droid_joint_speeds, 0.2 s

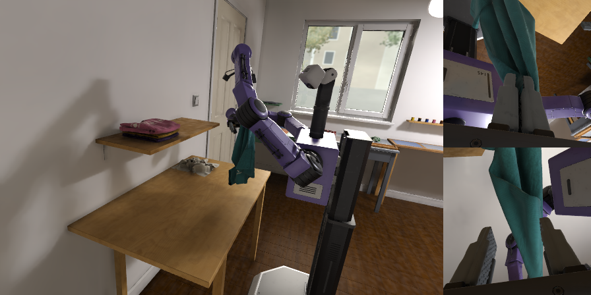R joints 115 53 64 77 139 120 45, 482 -193 332, -46 85 -26, -88 -48 0, 51. L joints 130 15 105 65 19 -146 -28, 377 2 532, -19 -33 -93, 34 -90 25, 7. Torso joints 666. Base. Camera 73 1133 638, 34 -90 -29, -93 -37 7

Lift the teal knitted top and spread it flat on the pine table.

[-0.01, -0.02, 0.00, -0.03, 0.00, 0.01, -0.01, 0.45, 0.00, 0.00, 0.00, 0.00, 0.00, 0.00, 0.00, 0.95, 0.000, 0.000, 0.000, 0.00]
